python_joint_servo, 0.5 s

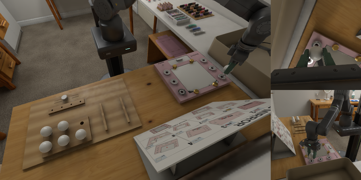R joints -45 65 45 0 70 -167, 594 445 92, 0 0 -100, 54 -84 0, 38. Torso joints 464. Base. Camera 858 -136 553, -56 19 -81, 36 93 -3
arm.servo_j([-0.789, 1.142, 0.782, -0.002, 1.219, -2.923])
arm.gripper.move(0.038)
torso.move(0.464)
base.move(0.000, 0.000, 0.000)

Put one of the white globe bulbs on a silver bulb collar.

arm.servo_j([-0.786, 1.136, 0.792, -0.002, 1.215, -2.925])
arm.gripper.move(0.032)
